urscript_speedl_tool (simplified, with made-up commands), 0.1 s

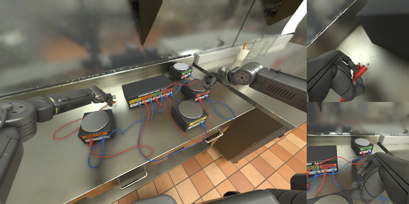R 262 354 479, -53 84 11, 17 -2 99, 9, tips 14 24 91, 15 55 92, 5 37 63, -8 34 55, -18 33 49. L -280 539 517, 10 99 2, 20 0 -98, 2, tips 14 -28 90, 15 -50 91, 6 -37 54, -9 -34 49, -18 -34 44. Base. Head -10 45. Camera 564, 0 71 71, 100 0 0

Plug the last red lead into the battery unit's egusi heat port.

right: speedl(in_tool([0.000, 0.000, 0.000, 0.00, 0.00, 0.00]), a=5)
right: rq_move(227)
right: set_thumb([0.000, 0.000, 0.000])
right: set_index([0.000, 0.000, 0.000])
right: set_middle([0.000, 0.000, 0.000])
right: set_ring([0.000, 0.000, 0.000])
right: set_little([0.000, 0.000, 0.000])
left: speedl(in_tool([0.001, 0.003, -0.007, 0.00, 0.00, 0.00]), a=5)
left: rq_move(255)
left: set_thumb([0.000, 0.000, 0.000])
left: set_index([0.000, 0.000, 0.000])
left: set_middle([0.000, 0.000, 0.000])
left: set_ring([0.000, 0.000, 0.000])
left: set_little([0.000, 0.000, 0.000])
set_base([0.000, 0.000, 0.00])
set_head([0.00, 0.00])
